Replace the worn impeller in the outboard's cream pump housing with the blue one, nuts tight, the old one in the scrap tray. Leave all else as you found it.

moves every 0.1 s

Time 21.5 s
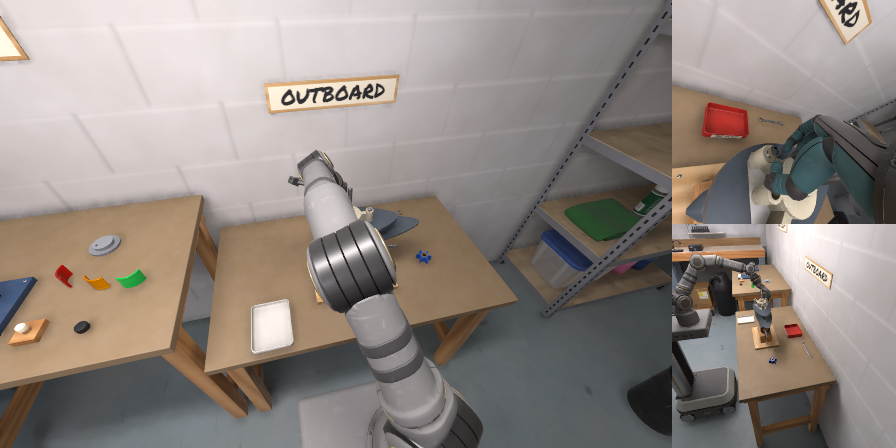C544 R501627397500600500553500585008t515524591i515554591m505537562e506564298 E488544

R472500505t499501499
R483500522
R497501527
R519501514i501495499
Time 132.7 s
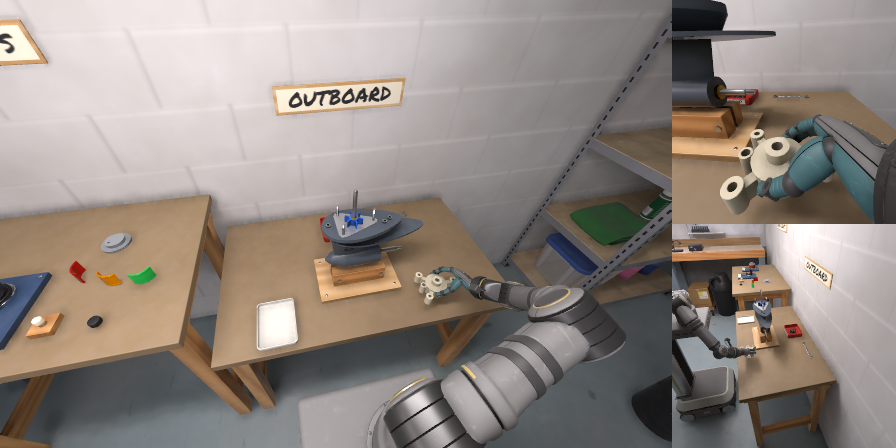C544 R581685372428569504505500600061t513504605i518577605m503579605e590599298 E488544

R486464498
R480451496500499500500
R477442496
R476438495
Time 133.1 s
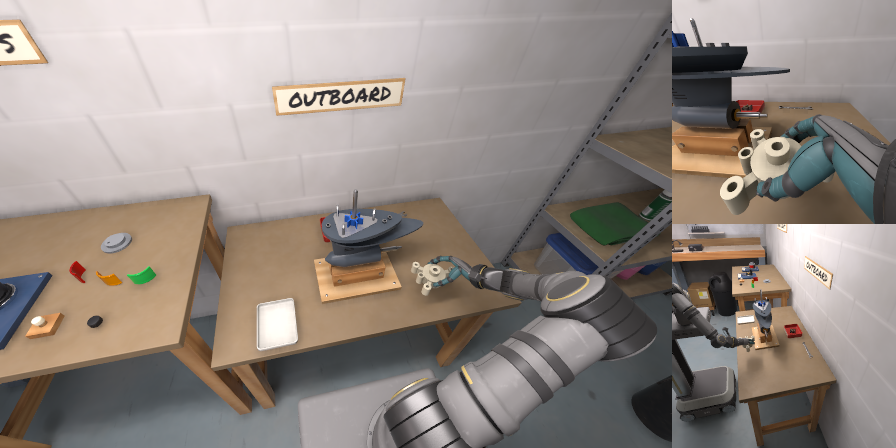C544 R575668371428569504505499600061t513504605i518577605m503579605e586585294 E488544

R475438495499499501500
R475438496
R474438499
R472439503
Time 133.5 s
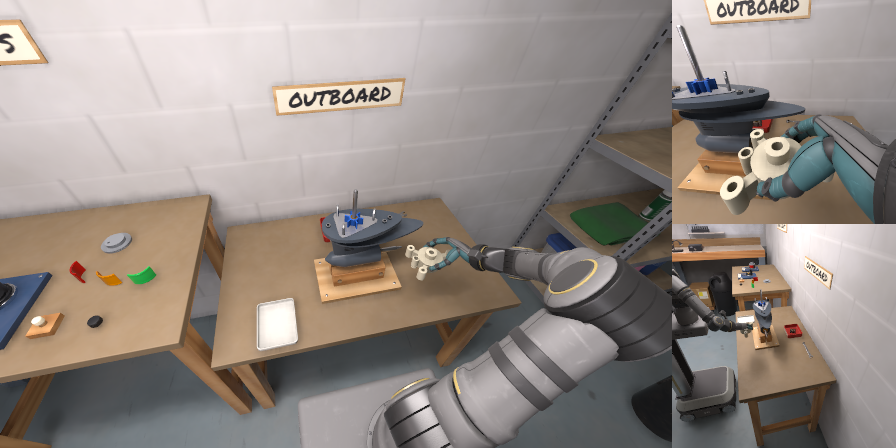C544 R566647370428569503504500600061t513504605i518577605m503579605e576569289 E488544

R470441509
R467443515
R466444519500500500500
R466445520500501500500
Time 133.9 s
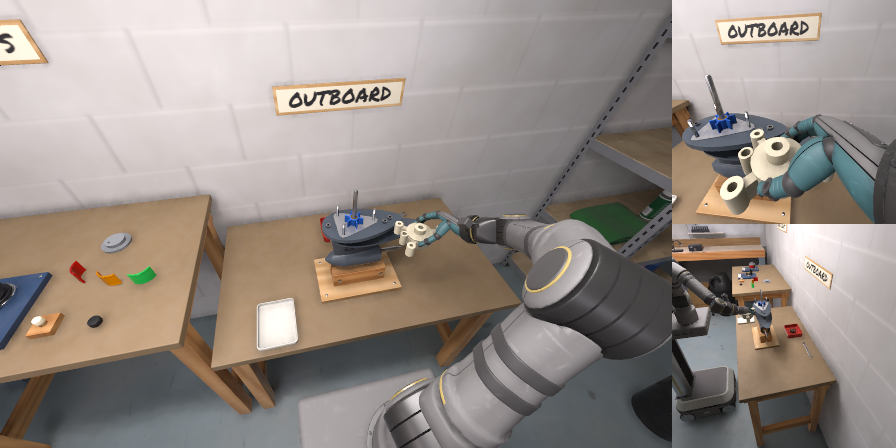C544 R555627375428569503504500600061t513504605i518577605m503579605e563559285 E488544

R466445521
R465445521
R463447522500501500500
R460451522
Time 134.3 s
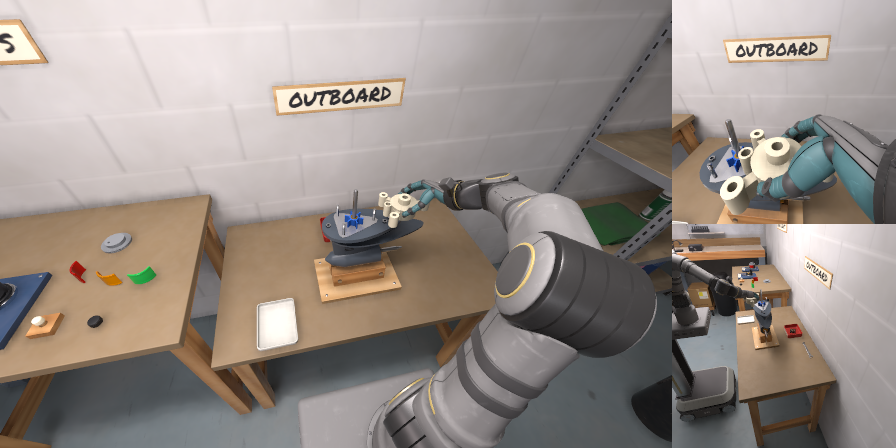C544 R543608382428569504506501600061t513504605i518577605m503579605e552554284 E488544

R455457522
R450464522501500501500
R448475522
R449485520500499501500
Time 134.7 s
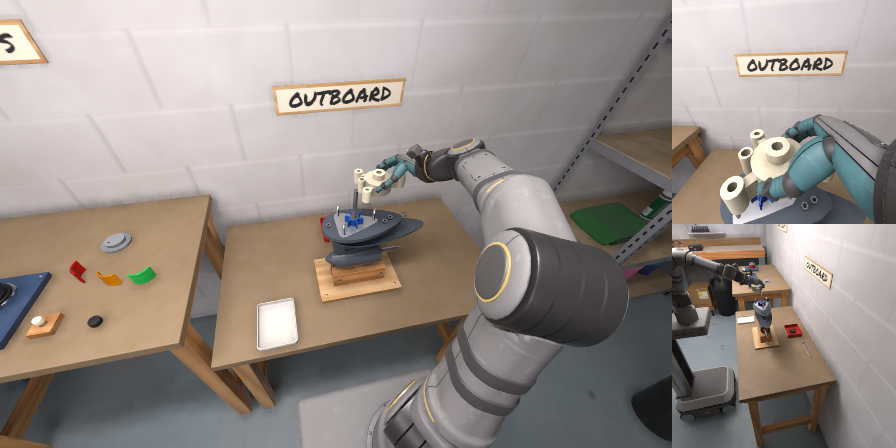C544 R523596390428569504505500600061t513504605i518577605m503579605e547553286 E488544

R457494516500499501500
R469498511500499501500
R483500507
R493500503
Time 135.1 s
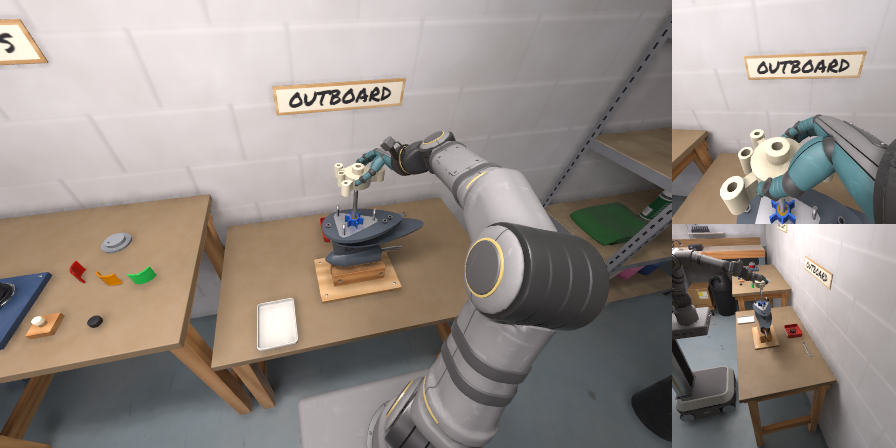C544 R515596393427569503504501600061t513504605i518577605m503579605e546554288 E488544

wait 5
R501500500
hold
hold
R501504500
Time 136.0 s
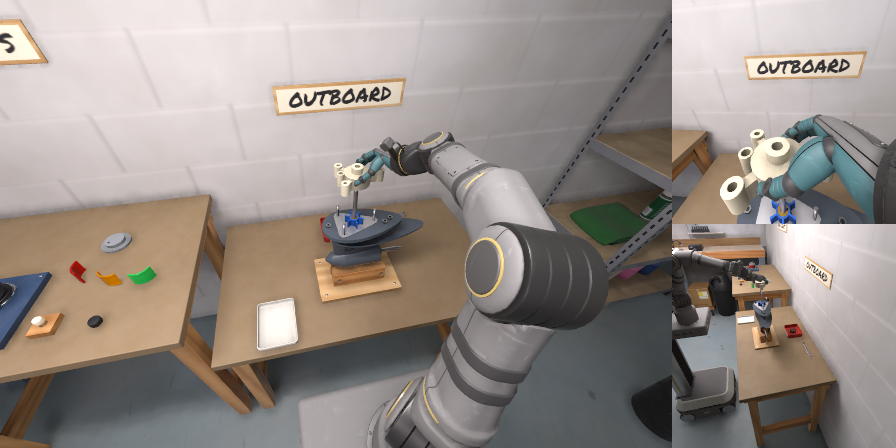C544 R515596393427568503505500600061t513504605i518577605m503579605e546554288 E488544

R501509500
R501517500
R501523500
R500526500
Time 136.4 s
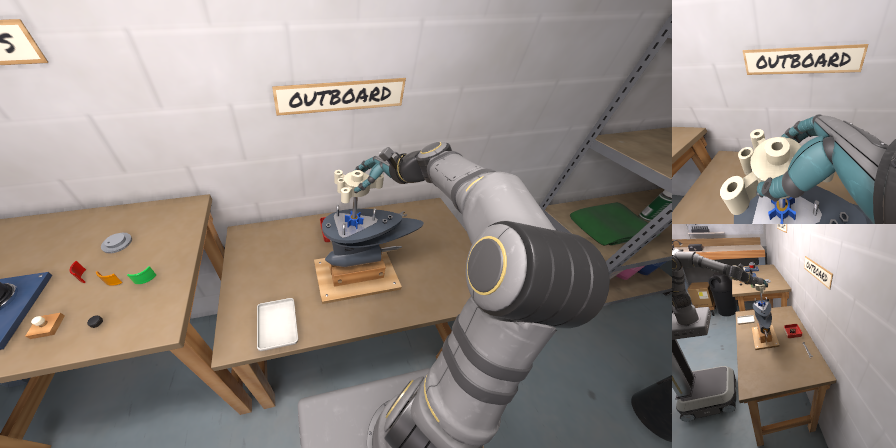C544 R515602393427568503505501600061t513504605i518577605m503579605e547554289 E488544

R500524500
R500522500
R500521501
R500524500e511506506
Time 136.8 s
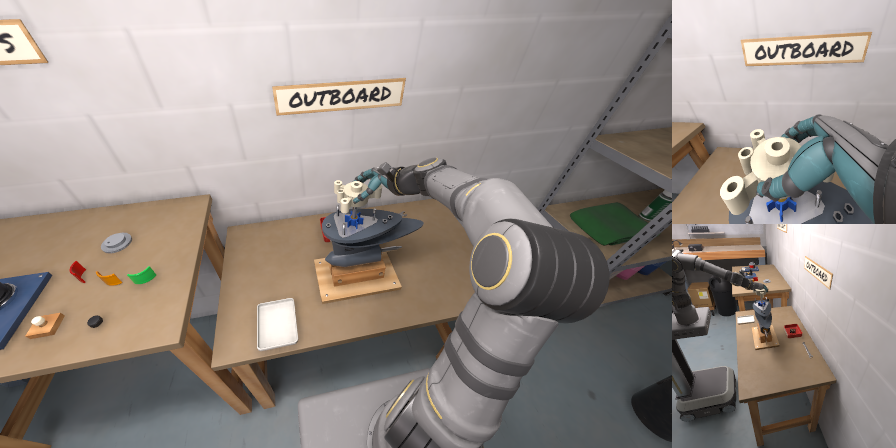C544 R515610393427568503504500600061t513504605i518577605m503579605e549556291 E488544

R500527500
R501527500
R501525500
R501520500
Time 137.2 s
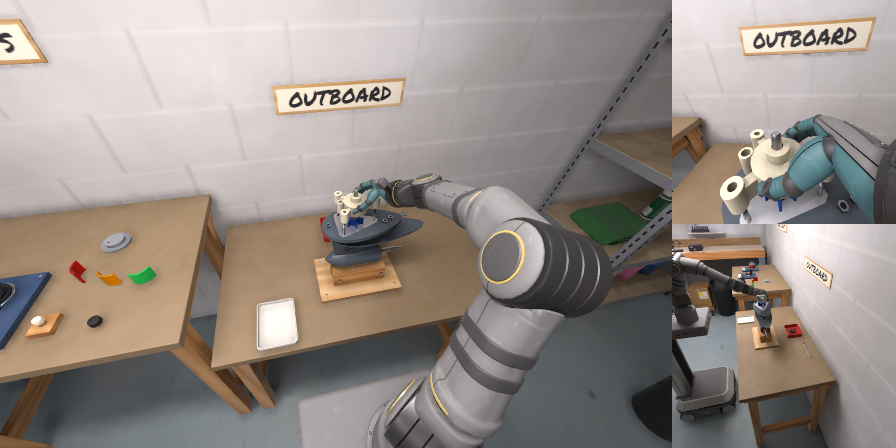C544 R515619393427568503504501600061t513504605i518577605m503579605e554558293 E488544

R500517500
R500515500
R500515500
R500515500
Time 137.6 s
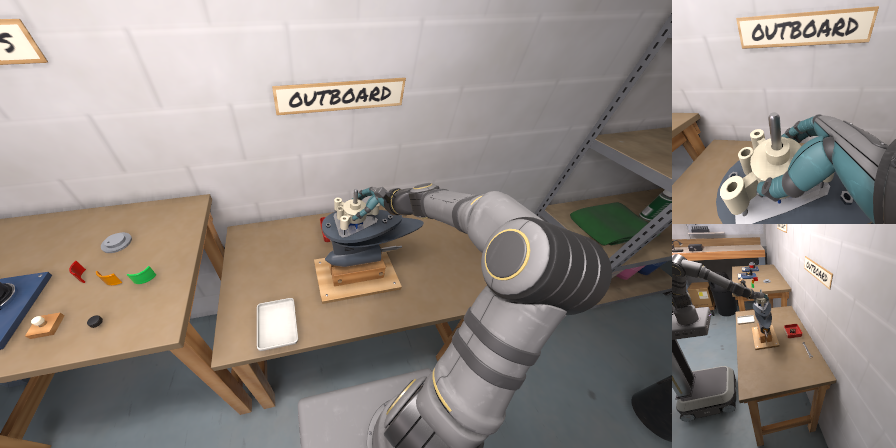C544 R515625393427568503505500600061t513504605i518577605m503579605e556560295 E488544

R500515500
R500515501
R501515501
R501512500
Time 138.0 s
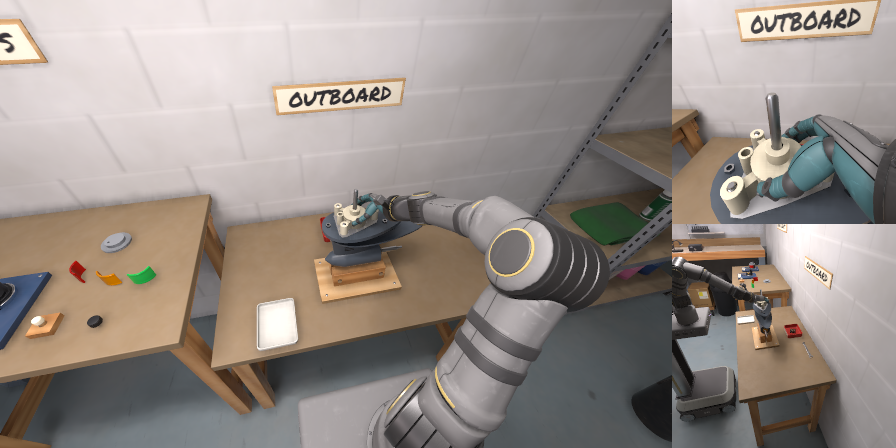C544 R515630393427568503505501600061t513504605i518577605m503579605e559562297 E488544

R501509500
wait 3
R500500501
hold
hold
R500500500
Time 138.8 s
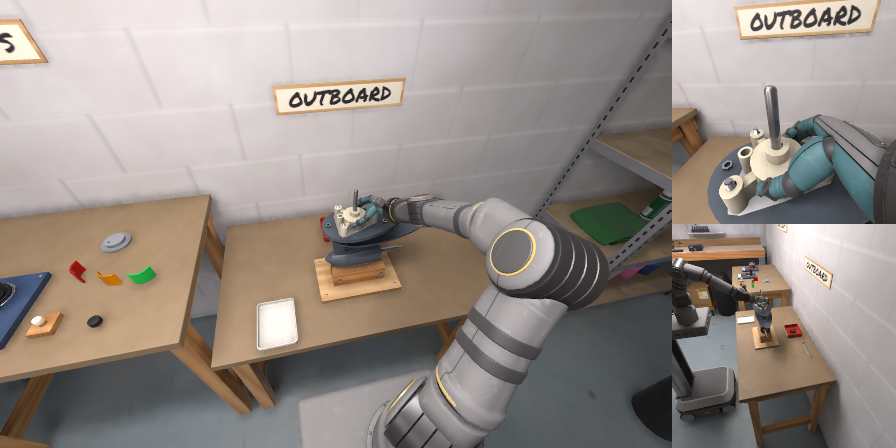C544 R515631393427568503505500600061t513504605i518577605m504579605e560563298 E488544

Rt500530495i498480499m501490500
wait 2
R500500501
Rt500521498i499486500m500493500
Rt500506500i500496500m500498500
Rt500499500i500501500m500501500
Rt500499500i500502500m500502500
Rt500499500i500502500m500502500
Rt500499500i500502500m500503500
Rt500493500i500506500m500506500
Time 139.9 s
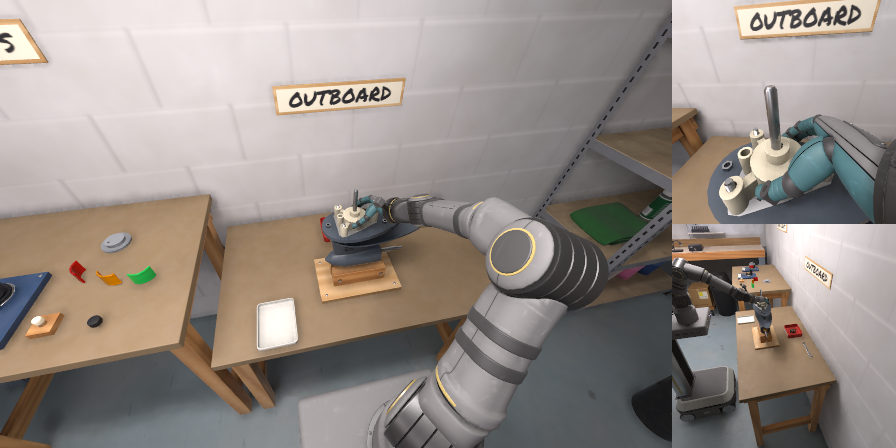C544 R515631393427568503505500600068t513501604i518580605m504582605e560563298 E488544

Rt500490499i500507500m500508500
Rt500492500m500505500
Ri500501500m500501500
R501500500m500498500
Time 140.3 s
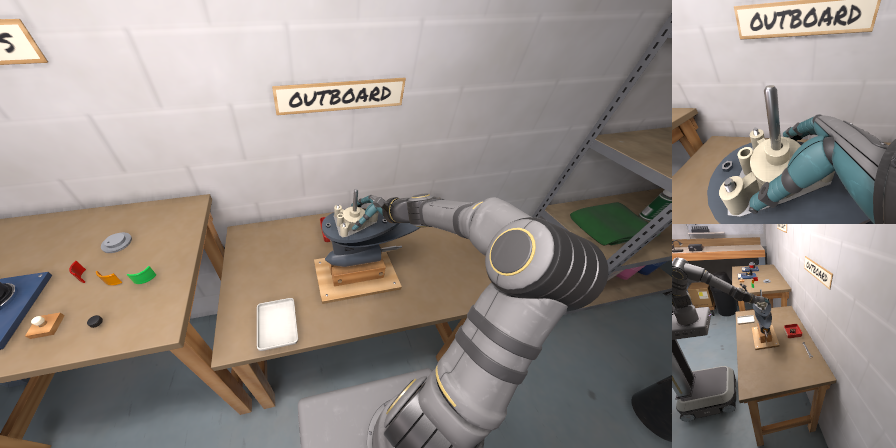C544 R515631393427568503505500600081t513492604i518587605m504588605e560563298 E488544

R504498499t500501500
R508495499
R514489499
R519483499
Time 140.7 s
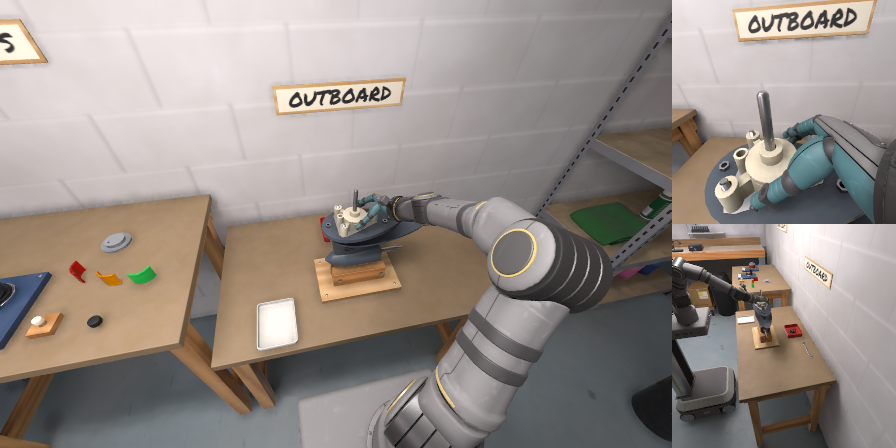C544 R518629393427568503505501600081t513493604i518586605m504586605e560562297 E488544

R522479499
R522479499
R518483499
R513488500
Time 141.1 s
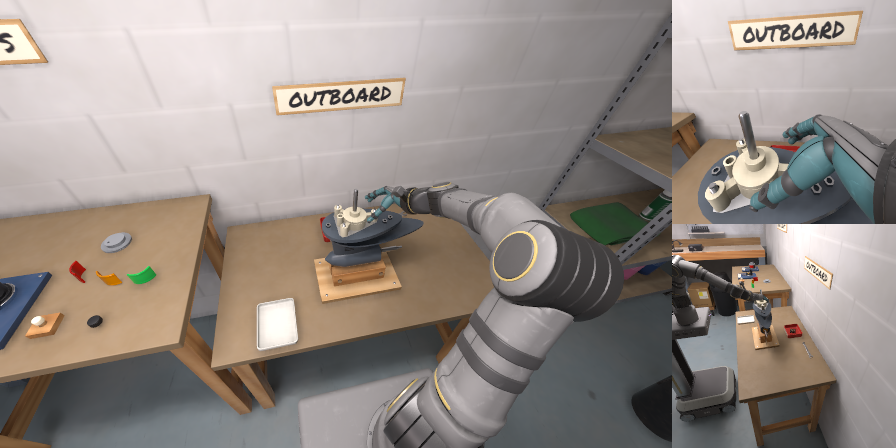C544 R525622392427568503505500600081t513493604i518586605m504586605e558560294 E488544

R507493500
hold
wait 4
R499500501
hold
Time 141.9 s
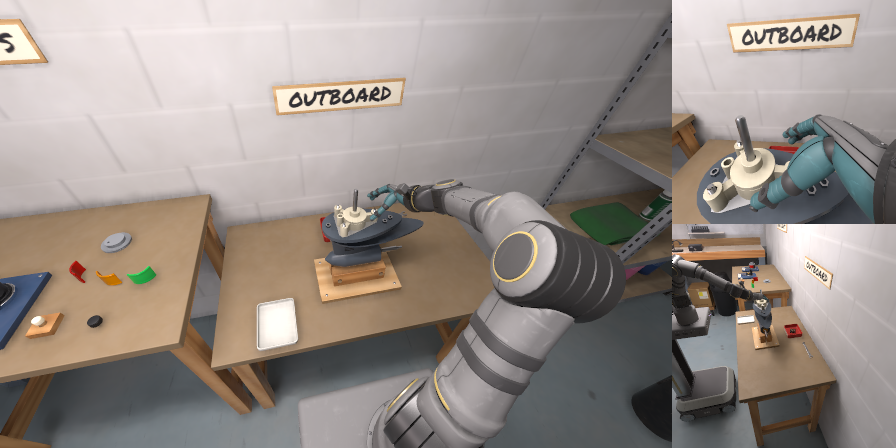C544 R526621392427568503505500600081t513493604i518586605m504586605e558559293 E488544

hold
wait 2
Ri499500500m499493500
Rt500499500i497501499m500471493
Rt500497500i496502499m501455474
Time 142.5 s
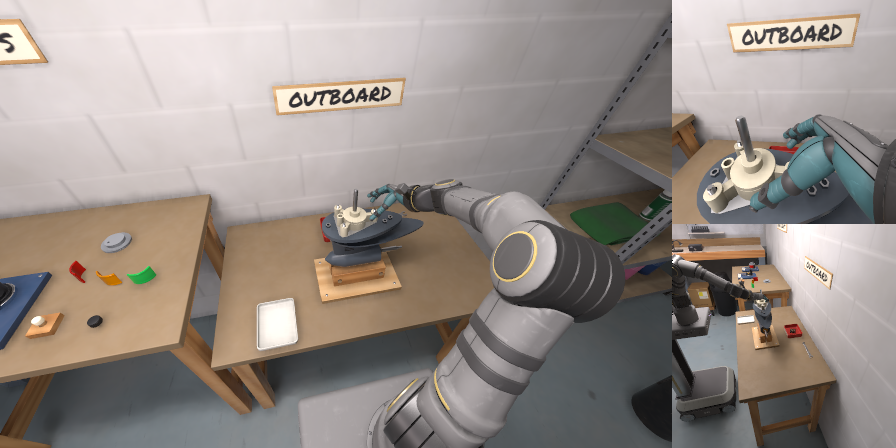C544 R526621393427568503505500600072t513492604i516586605m504568603e558560293 E488544

Ri496503499m502460460
Rm502479467
Rm501494481
Rm500499493
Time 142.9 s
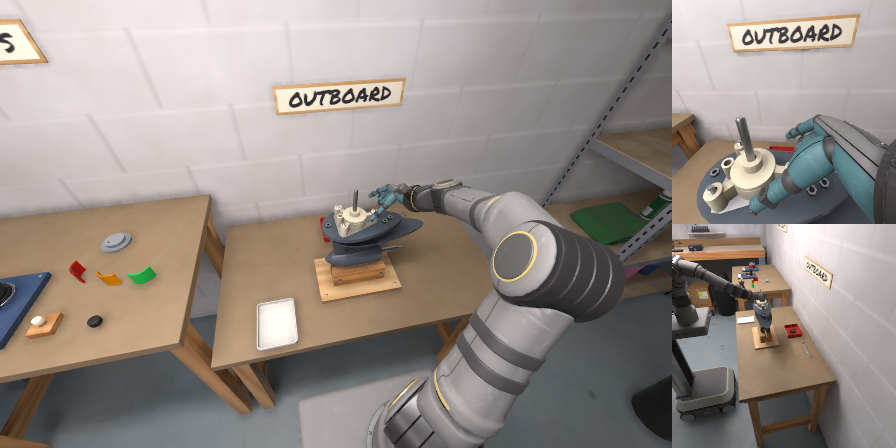C544 R526621393427568503505500600060t513490603i513589604m505537565e558560293 E488544

Rm500499496
hold
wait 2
Rt500502501i500497501
R501500501500500498500t500508500i499490499
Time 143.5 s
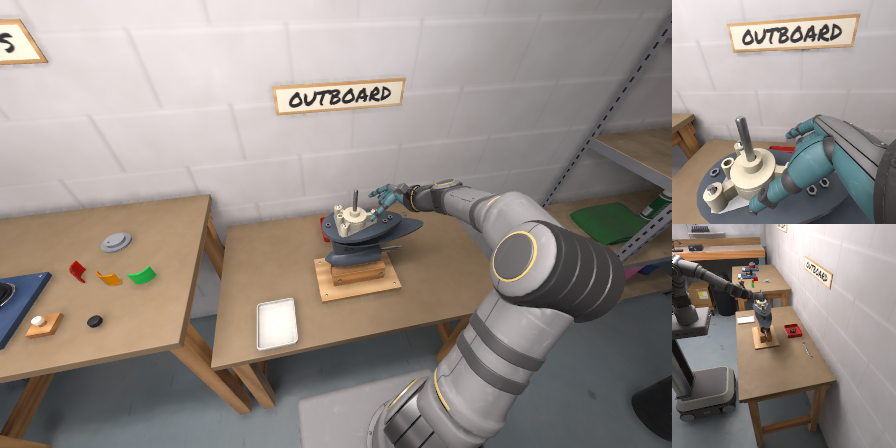C544 R526621393427568503505500600059t513491604i513588604m505536562e558560293 E488544

R503500502501499495500t500512496i499484491
R506500503501497489500t500512494i500486488
R509500504501495485500i501490488
R511501504501495482500t501503494i501490494
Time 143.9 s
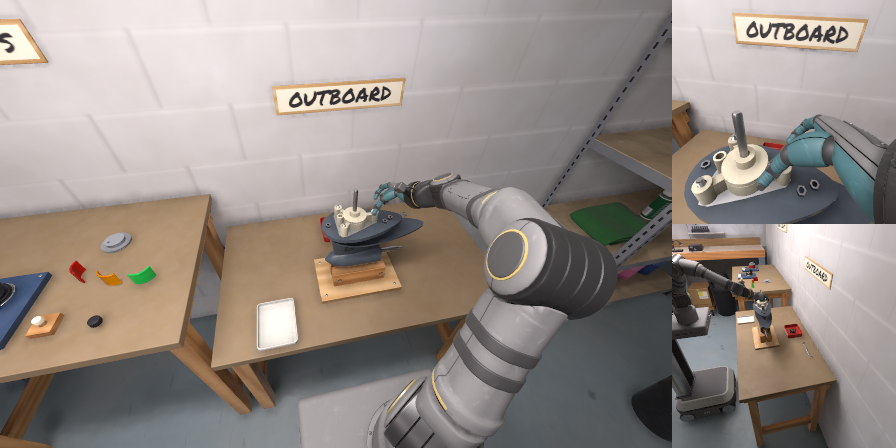C544 R529622393437577501501499600030t517510604i513569593m505536562e556559294 E488544

R511501505502494481500t496496492i501489498
R511501505502494480500i501492500
R511501505502494479500t499498488i501495500
R511502505501494479500t500505492i500497500
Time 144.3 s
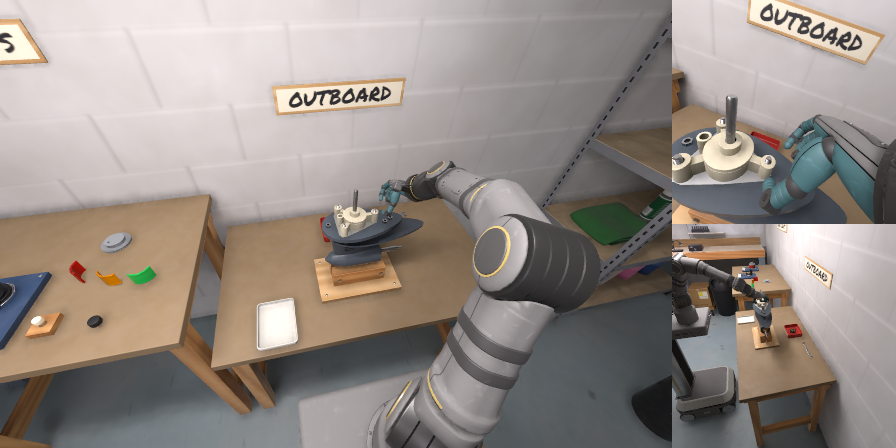C544 R533623395457590499493497600028t513507595i514560592m505536562e553558295 E488544

R511502505502494479500t501510495
R511502505502494480500t501510497
R511502504502494480500t500506499i500499500
R511503504501494480500
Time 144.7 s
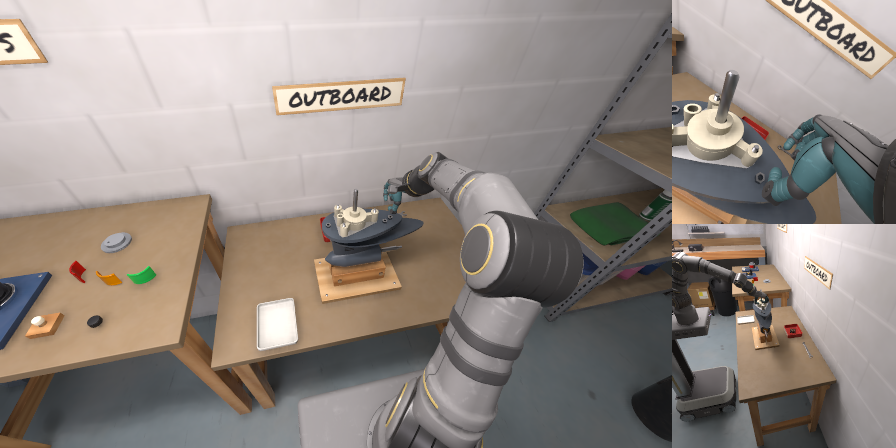C544 R538624396480598499485498599017t514517591i514558592m505536562e549558296 E488544

R511505505501495481500t500502500
R510511506501496484500t501503500
R508518506501497488500t500500499i500499499
R505521506t500505498i501494498m500500499
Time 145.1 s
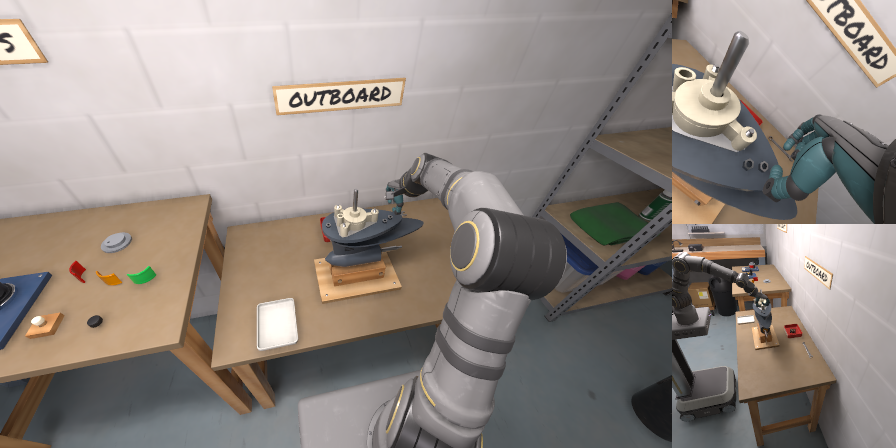C544 R542628398498600500480500598015t514519590i514557591m505536562e547558298 E488544

R503519505t500501499i500499499m500501500
R502512503t501505499i501495499m500500499
Rt500500501i499503501m500500501
hold
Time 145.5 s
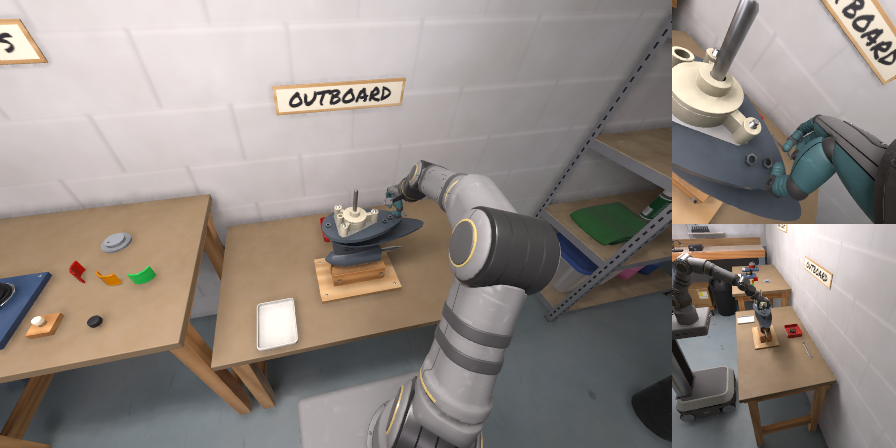C544 R542632399499600500479500598011t514522590i515555591m505537562e548560300 E488544

hold
R500502500500498500500
R499505499500496500500i500501500
R499511499500495499500
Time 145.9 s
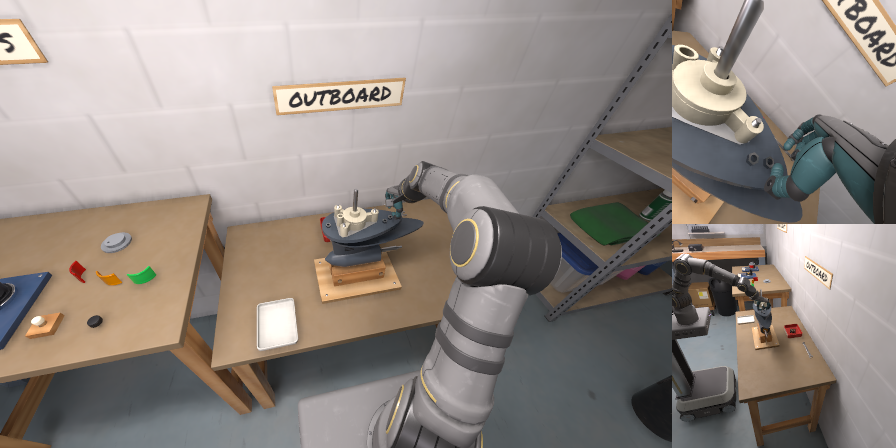C544 R542633399500600500477500597013t514522591i514558591m505537563e548560301 E488544

R500515499500495499500
R500515499
R500513500500498500500
R500509500
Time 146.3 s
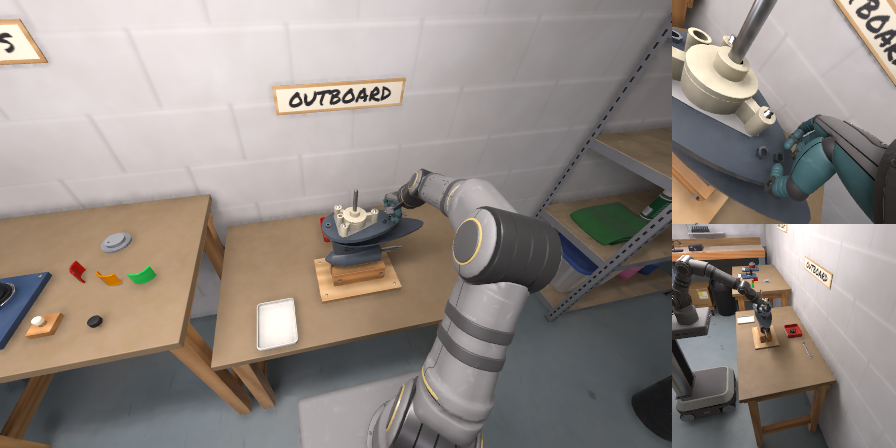C544 R542638399500600500473500596013t514522591i514558591m505537563e550561302 E488544

R500506500
hold
hold
R500501500t500503500i500498501
Rt501505500i501496501
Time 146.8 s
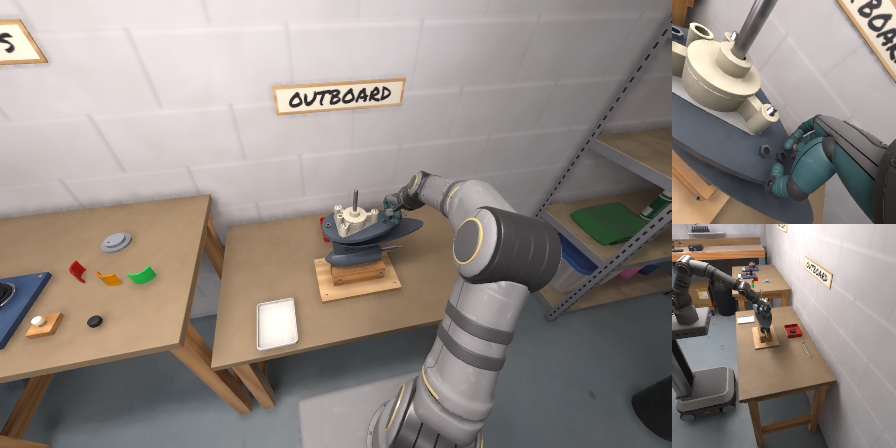C544 R542639399500600500473500596012t514523591i514557591m505537563e550562302 E488544

hold
Ri500495500
Ri500495500
Rt500501500i500495500
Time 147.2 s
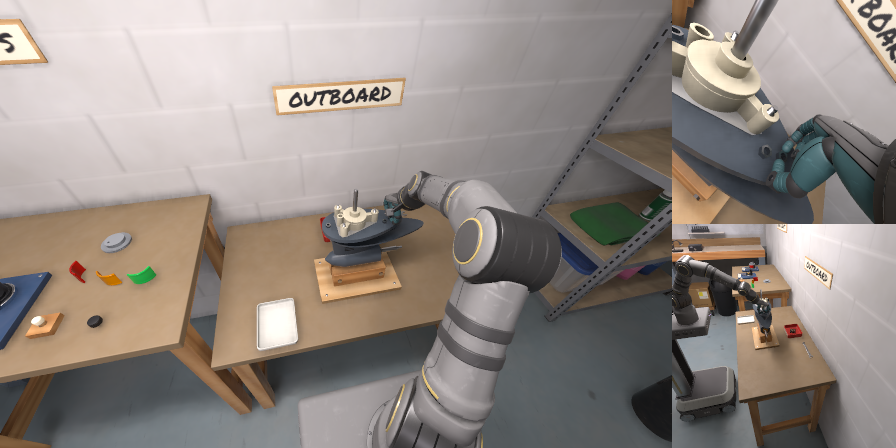C544 R542639399500600500473500596005t515527590i515551591m505537563e550562302 E488544

Rt500501500i501496501
Rt500499500i500500501
Rt500500499i500499499m500500499
Rt500502498i500498498m500500497
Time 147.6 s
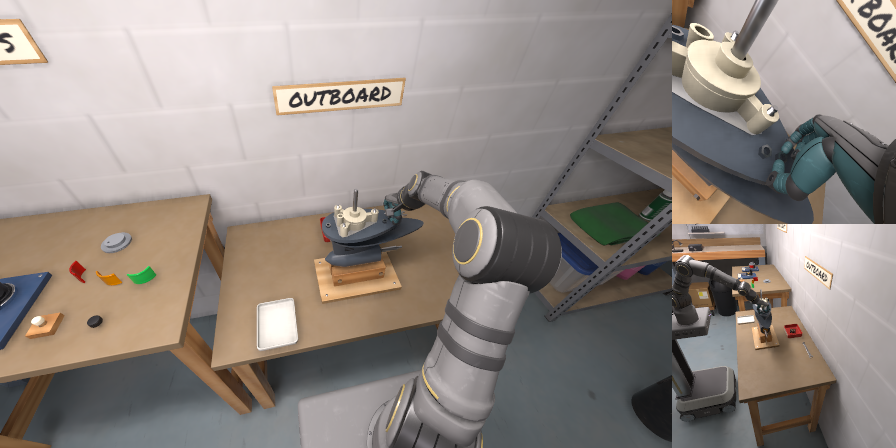C544 R542639399500600500473500596004t515526590i515550591m505537562e550562302 E488544

hold
Rt500504499i500497499m500500497
Rm500500497
R500498500
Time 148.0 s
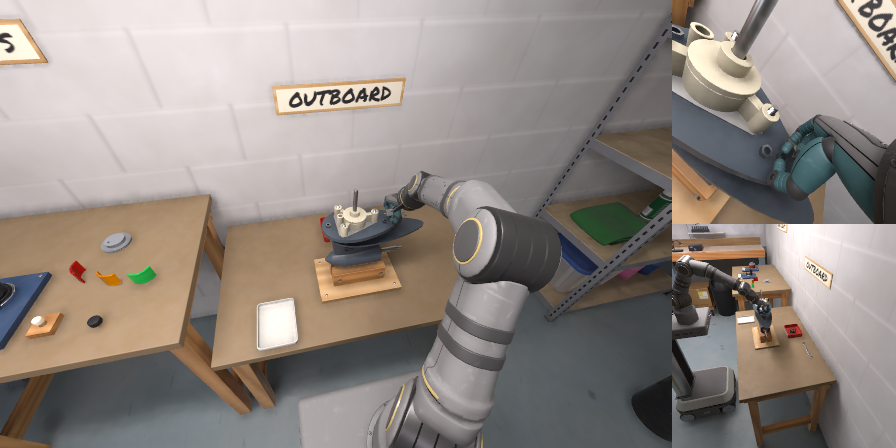C544 R542639399500600500473500596003t515527590i515549591m505537558e550562303 E488544

R500496500m500500497
R500492500i501496499
R498487500500501500500t501503499m500500497
R492478499500503500500
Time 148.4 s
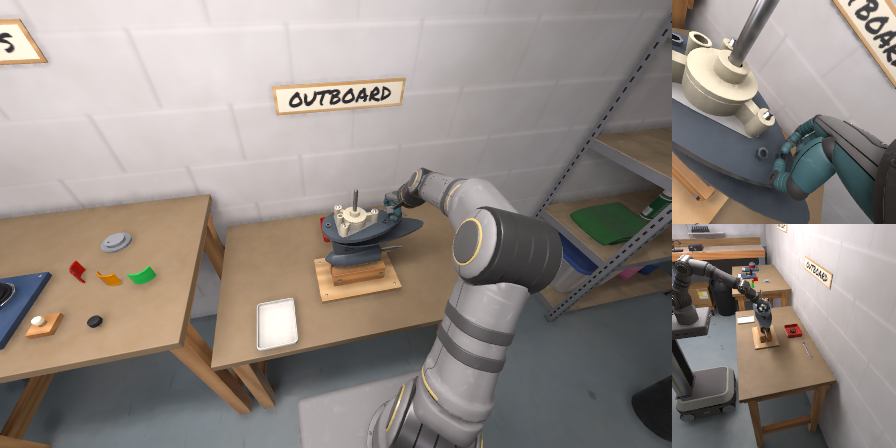C544 R541637399500600500473500596003t515527590i516549591m505537555e549561302 E488544

R485471499500505500500
R476471497500505500500
R472477495
R474486495500502500500
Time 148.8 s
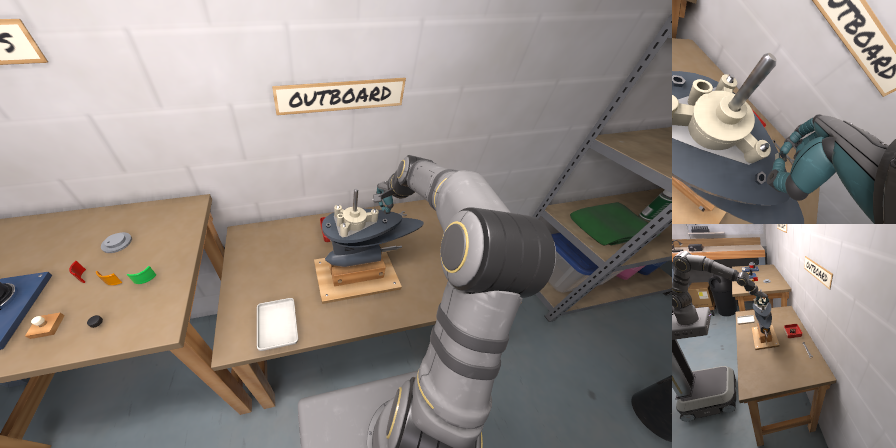C544 R534627397500600500478500598003t515527590i516549591m505537554e544558298 E488544

R480492496
R488497498
hold
hold
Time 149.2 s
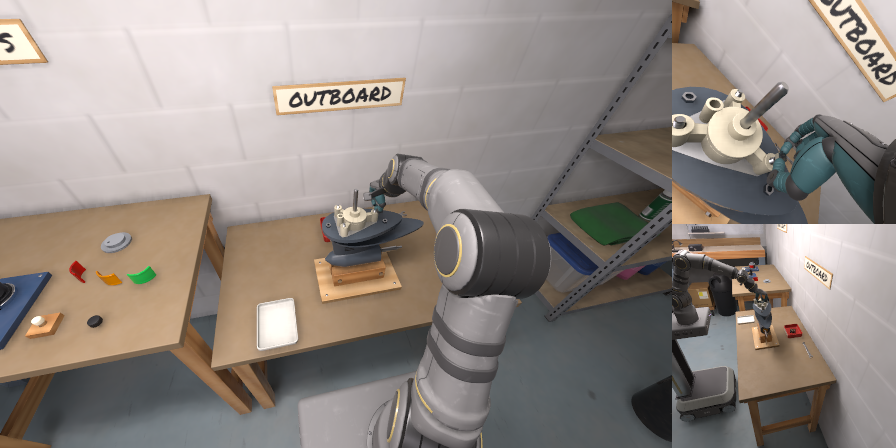C544 R529626397500600500479500598003t515527590i516549591m505537554e541557297 E488544

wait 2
R501502501
R501504502500500501500
R501506502
R500507502
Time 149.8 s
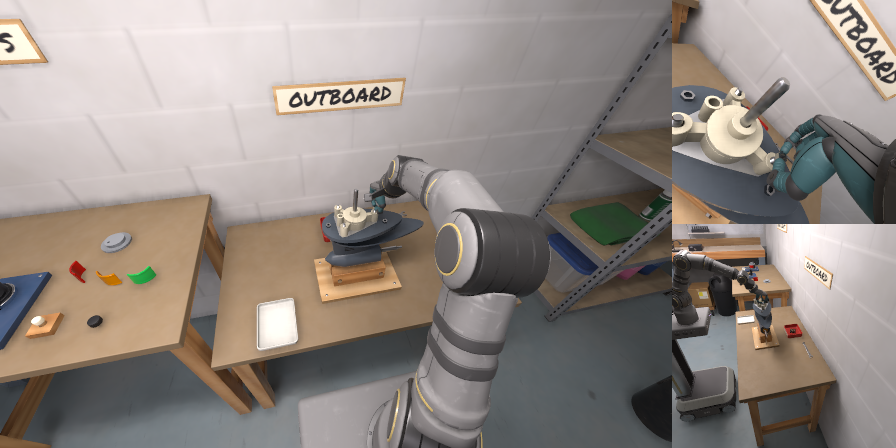C544 R530628397500600500479500598003t515527590i516549591m505537554e542557297 E488544

R500507501
R500505500
R501503500
hold
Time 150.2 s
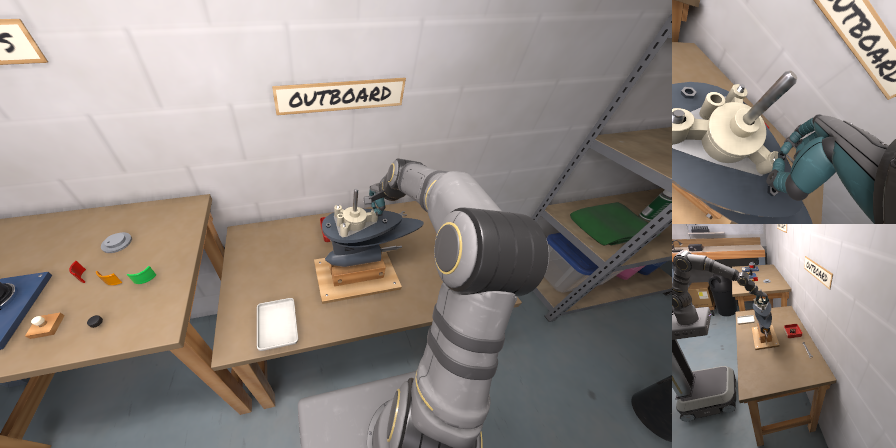C544 R529629397500600500479500598003t515527590i516549591m505537554e542557298 E488544

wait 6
R501501499t500502500i500498499
R501502499t499500500i500499500
R501502498499500499500t500499500i500501500
R502501498t500498500i500502500
R509501494t500497500i500502500
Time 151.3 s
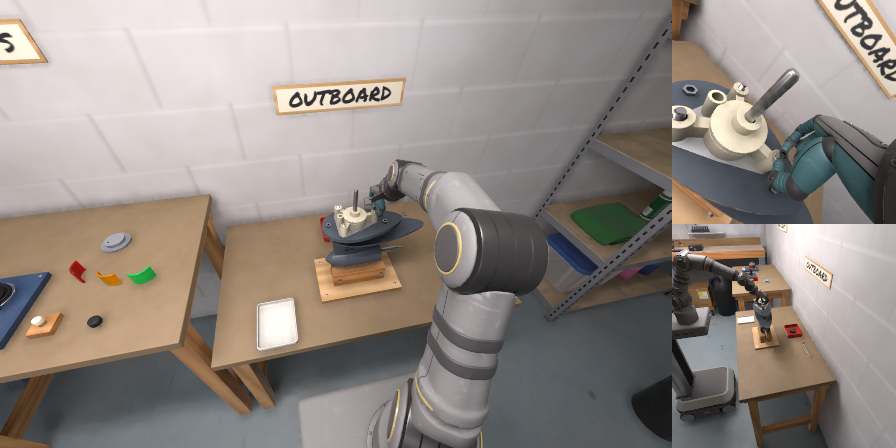C544 R530630397500600500479500598005t515526590i516551592m505537554e542557298 E488544

R516500493t500498500
R514500504t500499500
R503500518t500501500i500498499
R483500518i500501499m500500502
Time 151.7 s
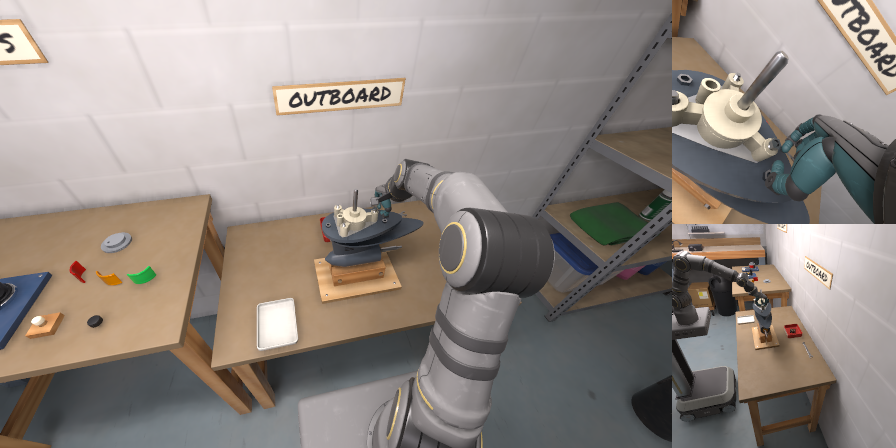C544 R533630398500600499479501598007t515525590i515552592m505537554e543558299 E488544

R470500506m500500505
R476499485m500500505
R487499474t504501500m500500504
R508499481t507502499
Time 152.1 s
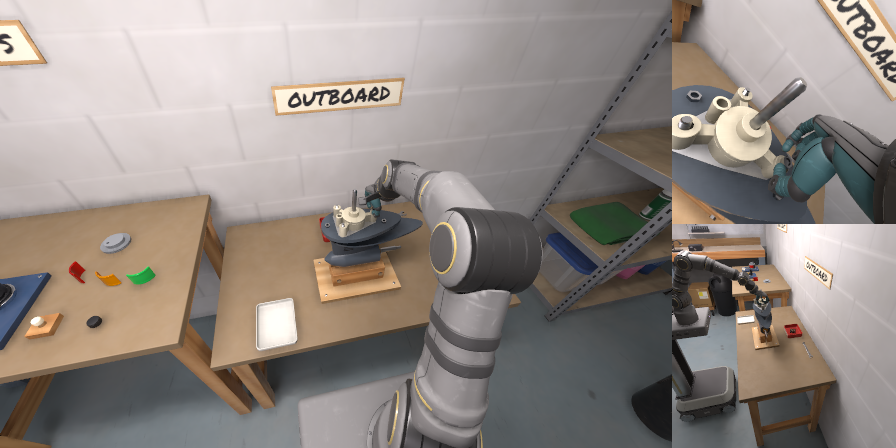C544 R526630396500600500479500598008t513525591i515554591m505536559e540557297 E488544

R528500495i499500501m500500502
R525500515t501500500m500500502
R515501526500501500500t499500500i499498500
R491500519i500495498
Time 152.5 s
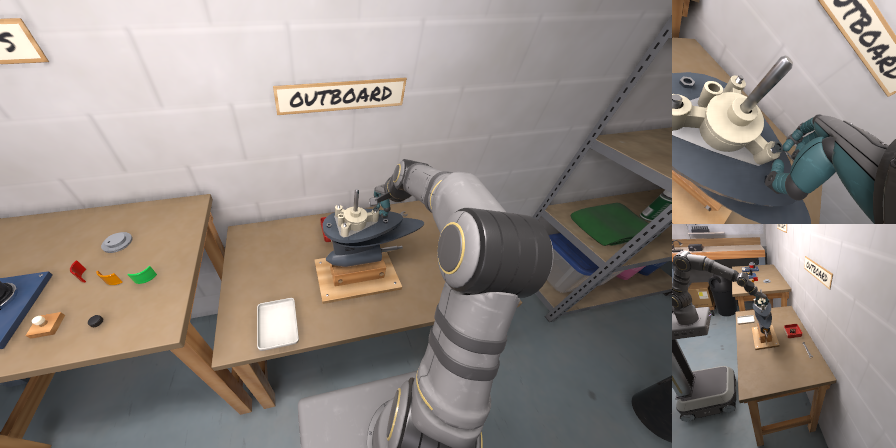C544 R533630398500600499479501598008t515525590i515555592m505536561e543558299 E488544

R472500505i500499499
R476499485
R488499475t504502499
R510499482t506503498
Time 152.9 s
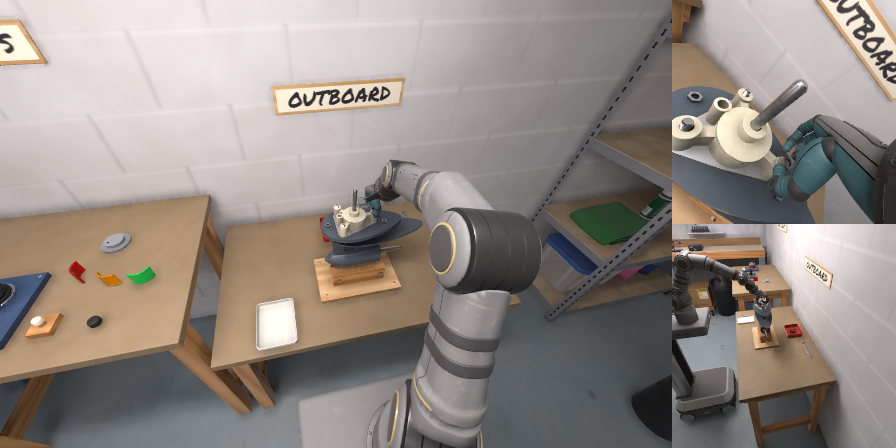C544 R526630396500600500479500598008t513524591i515554591m505536562e540557297 E488544

R528500495t502501499
R525500514m500500501
R516501526t499500501
R490500519i500495499
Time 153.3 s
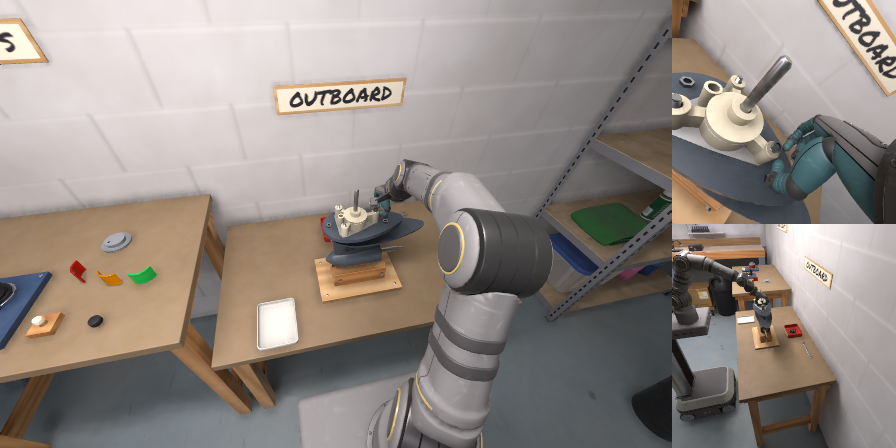C544 R533630398500600500479500598008t515525590i515555592m505536562e543558299 E488544

R471500506i500499500
R476499485
R489499475t504503499
R511500481t506504498
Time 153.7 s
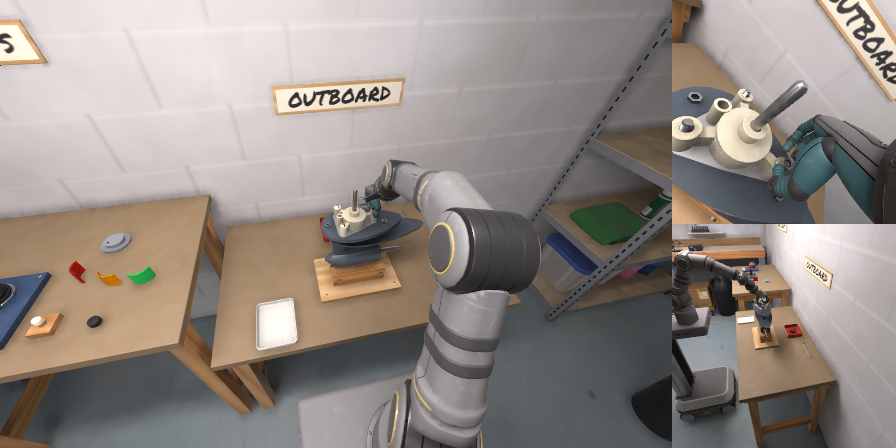C544 R526630396500600500479500598009t513524591i515554592m505536562e540557297 E488544

R529500495t502501499
R525500515
R516500526
R489500519i500495499
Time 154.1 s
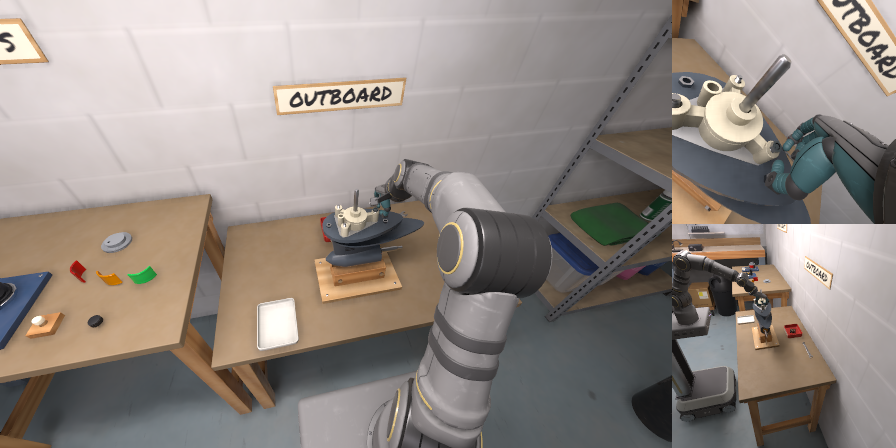C544 R533630398500600500479500598008t515525590i515555592m505536563e542558299 E488544

R471500505i500498499
R475500485i500499500
R488500475
R511500482t505503498
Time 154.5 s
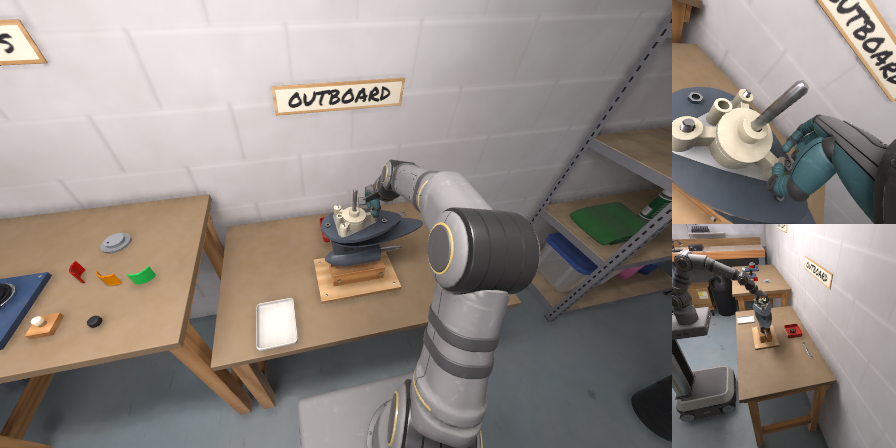C544 R526630396500600500479500598008t514524591i515553592m505536563e540557297 E488544

R529500495t501501500
R525500514
R516500526
R491500519i500495498
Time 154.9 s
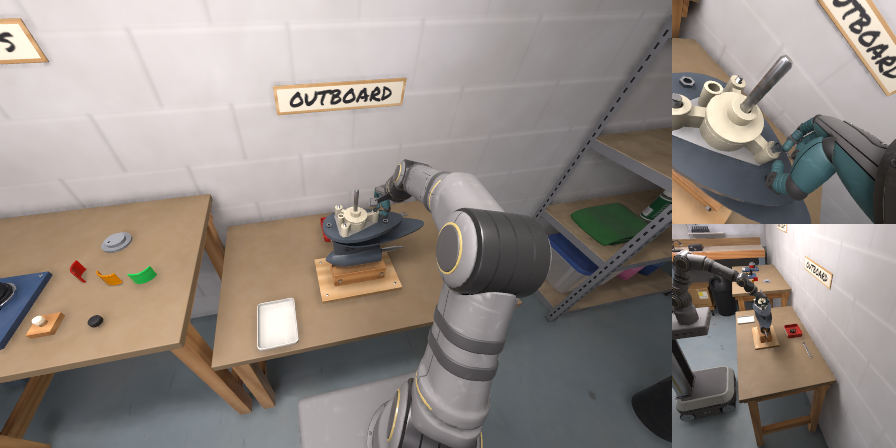C544 R533630398500600500479500598008t515525591i515554592m505536563e542558299 E488544

R471500506i500499499
R475500485
R488499475
R511499481t505504498
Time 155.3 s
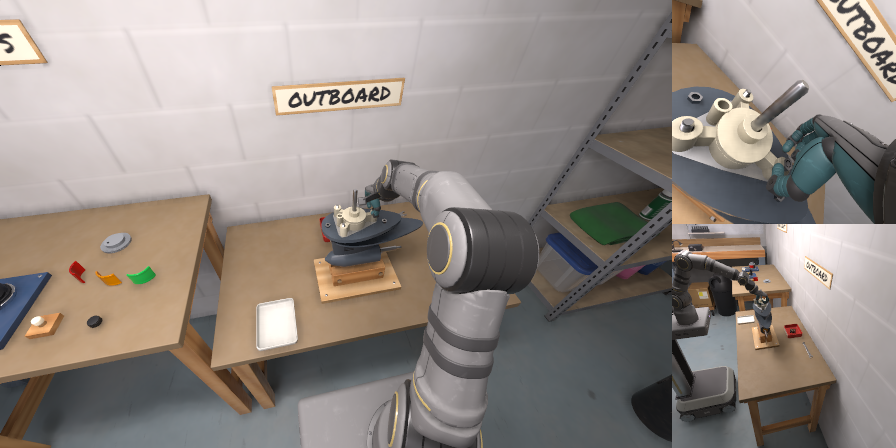C544 R526630396500600500479500598008t514524591i515553591m505536563e540557297 E488544

R529500495t501502499
R525500515
R520500528t499500500i499501501
R518499528
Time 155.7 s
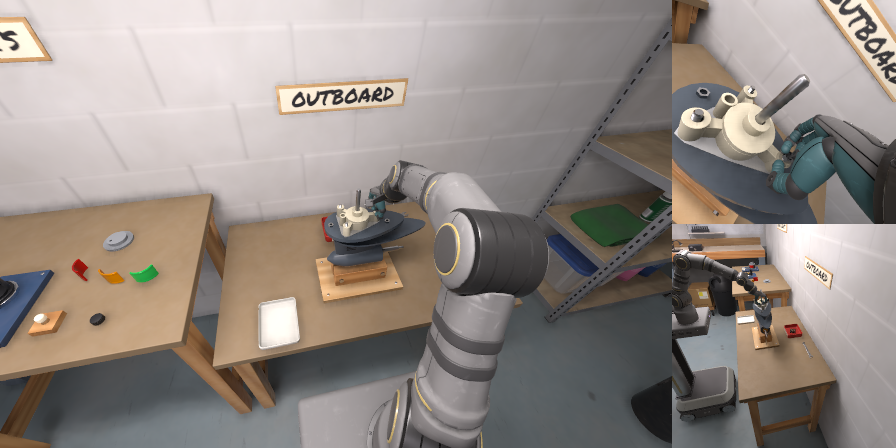C544 R530630397500600499477501597004t515526590i516549589m505536563e544557299 E488544

Ri498506503
Ri499501501
hold
R500500500i500499500
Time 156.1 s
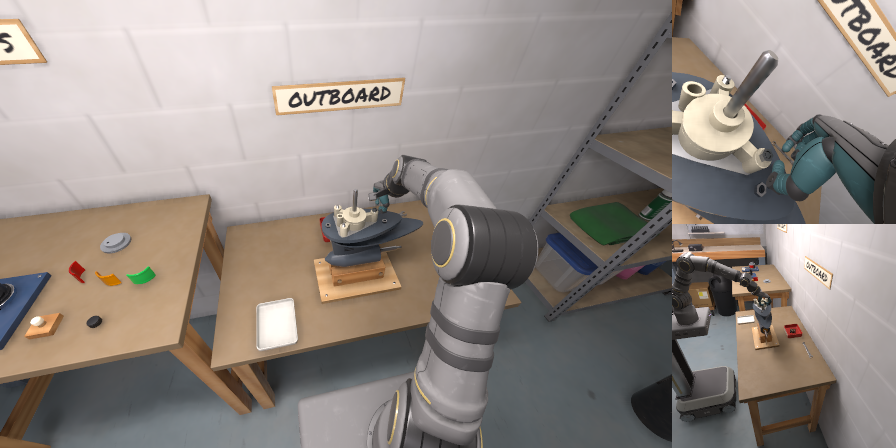C544 R533630401500600500479500598007t514525590i514554592m505536563e542559301 E488544

hold
hold
R485499497
R472499492
